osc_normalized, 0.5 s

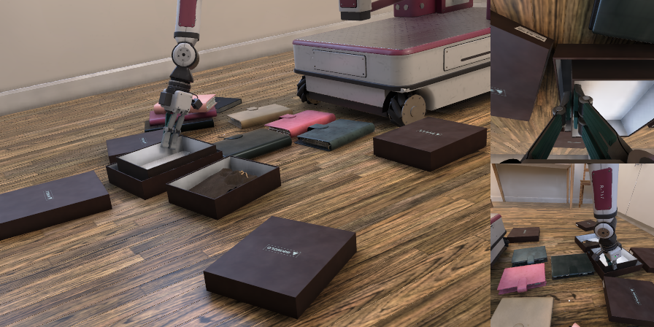R 977 -61 63, 43 9 -90, -17 99 2, 2. Camera 1501 1329 522, -45 -82 -35, -85 52 -12

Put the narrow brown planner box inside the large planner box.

[0.002, 0.000, -0.102, 0.000, 0.000, 0.000, 1.00]
